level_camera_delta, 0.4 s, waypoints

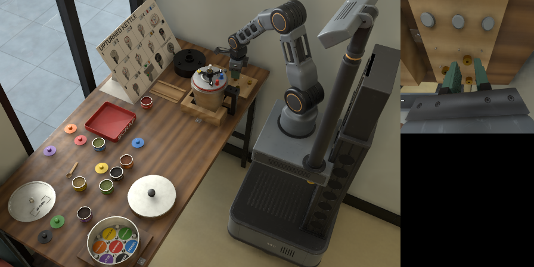R 166 1362 1442, 0 100 0, 25 0 97, 27. Base. Camera 1420, 0 78 62, 100 0 0

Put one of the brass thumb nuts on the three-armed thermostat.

R500521500 B500500500
